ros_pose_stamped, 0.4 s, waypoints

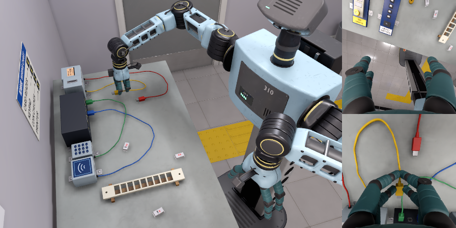R 352 -540 57, 4 -1 -100, 20 98 0, 0, tips 19 -3 131, 19 6 132, -19 14 131, -19 -12 130. L 344 222 295, 0 0 -100, 0 -100 0, 112, tips 19 66 131, 19 -66 131, -19 -66 131, -19 66 131. Base. Camera 722 420 983, -37 -57 -74, -83 55 0
right_pose: {position: {x: 0.3522, y: -0.5403, z: 0.0574}, orientation: {x: 0.102, y: 0.995, z: -0.004, w: 0.020}}
right_gripper: {position: 0.0000}
right_thumb: {thumb_x: 0.0188, thumb_y: -0.0031, thumb_z: 0.1310}
right_index: {index_x: 0.0186, index_y: 0.0060, index_z: 0.1318}
right_middle: {middle_x: -0.0186, middle_y: 0.0143, middle_z: 0.1309}
right_ring: {ring_x: -0.0186, ring_y: -0.0124, ring_z: 0.1302}
left_pose: {position: {x: 0.3438, y: 0.2225, z: 0.2945}, orientation: {x: -1.000, y: -0.001, z: 0.001, w: 0.001}}
left_gripper: {position: 0.1117}
left_thumb: {thumb_x: 0.0186, thumb_y: 0.0661, thumb_z: 0.1310}
left_index: {index_x: 0.0186, index_y: -0.0661, index_z: 0.1310}
left_middle: {middle_x: -0.0186, middle_y: -0.0661, middle_z: 0.1310}
left_ring: {ring_x: -0.0186, ring_y: 0.0661, ring_z: 0.1310}
base: {forward: 0.0000, left: 0.0000, turn_left: 0.000}

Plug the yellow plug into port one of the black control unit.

right_pose: {position: {x: 0.4118, y: -0.4560, z: 0.0642}, orientation: {x: 0.101, y: 0.995, z: -0.003, w: 0.018}}
right_gripper: {position: 0.0002}
right_thumb: {thumb_x: 0.0188, thumb_y: 0.0336, thumb_z: 0.0991}
right_index: {index_x: 0.0186, index_y: -0.0429, index_z: 0.0759}
right_middle: {middle_x: -0.0186, middle_y: -0.0354, middle_z: 0.0831}
right_ring: {ring_x: -0.0186, ring_y: 0.0349, ring_z: 0.0836}
left_pose: {position: {x: 0.3443, y: 0.2232, z: 0.2943}, orientation: {x: -1.000, y: -0.001, z: 0.000, w: 0.000}}
base: {forward: 0.0001, left: 0.0002, turn_left: 0.000}
